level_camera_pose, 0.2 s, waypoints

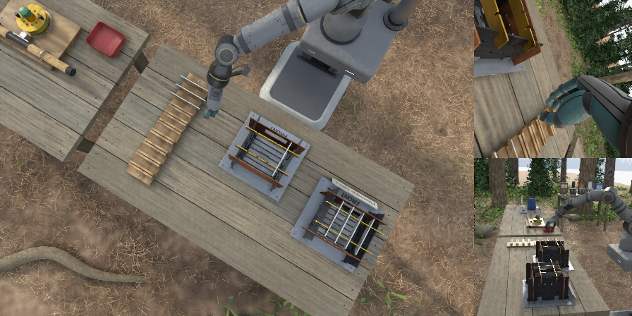R -84 955 300, -29 96 2, -16 -3 -99, 15, tips 13 26 105, 17 53 105, 3 53 105. Base. Camera 1919, 0 99 14, 100 0 0
R479739325471596502484497401015t500500500i500500500m500500500 B500500500

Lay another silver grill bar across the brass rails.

R462754337472595513456499410015m500501500 B500501500
